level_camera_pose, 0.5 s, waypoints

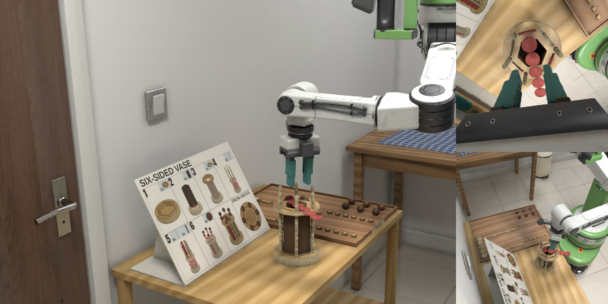R 170 543 1565, -3 100 1, 93 3 37, 38. Base. Camera 774, -1 28 96, 100 3 0
R542636641497600501593503537038 B500500500

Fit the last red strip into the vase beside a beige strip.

R546635634473595516596526506029
